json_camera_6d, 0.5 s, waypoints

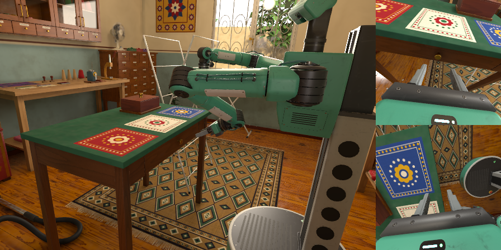R 92 -226 1376, -4 95 30, 90 16 -40, 45. L 68 43 1168, -80 35 49, 42 -26 87, 61. Base. Camera 1148, 4 -95 -29
{"right": {"position": [0.092, -0.226, 1.376], "rotation": [0.430, -0.258, 0.865, 0.902, 0.164, -0.400], "gripper": 0.045}, "left": {"position": [0.068, 0.043, 1.168], "rotation": [-0.427, -0.902, -0.059, 0.419, -0.255, 0.871], "gripper": 0.061}, "base": [0.000, 0.000, 0.000]}

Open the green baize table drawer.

{"right": {"position": [0.091, -0.226, 1.376], "rotation": [0.430, -0.258, 0.865, 0.902, 0.164, -0.399], "gripper": 0.045}, "left": {"position": [0.032, 0.065, 1.192], "rotation": [-0.427, -0.902, -0.060, 0.419, -0.256, 0.871], "gripper": 0.058}, "base": [0.000, 0.000, 0.000]}
